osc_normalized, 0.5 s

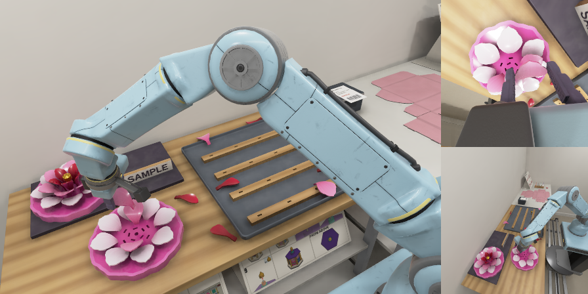R 546 420 115, 21 5 -98, 79 -59 14, 49. Base. Camera -27 386 615, 74 -32 -59, -45 -89 -8

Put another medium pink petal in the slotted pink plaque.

[-0.022, 0.166, -0.167, 0.275, -0.008, -0.188, -0.13, 0.000, 0.000, 0.000]
